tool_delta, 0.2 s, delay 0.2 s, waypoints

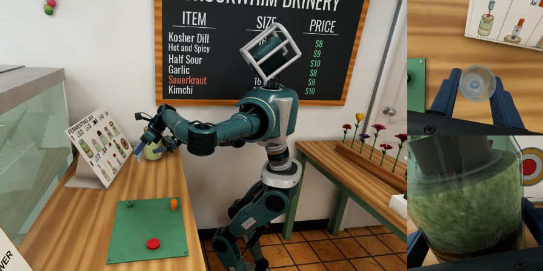R -255 591 1335, -88 14 -45, -45 0 89, 100. L -253 467 1022, -58 81 4, 7 0 100, 35. Base. Camera 1454, 2 36 93, 100 -5 0

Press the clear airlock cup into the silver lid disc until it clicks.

R497500500501499499490 L518593476487501517465 B500500500
